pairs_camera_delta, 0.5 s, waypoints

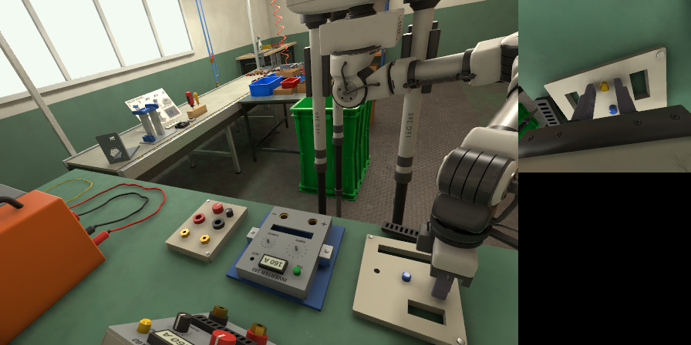R 318 193 432, 18 84 51, -53 52 -68, 31. Camera 468, -17 -85 -50

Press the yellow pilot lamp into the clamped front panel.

position x=+1 y=+0 z=+0 rotation rx=-0.1 ry=-0.1 rz=+0.0 grip=-31
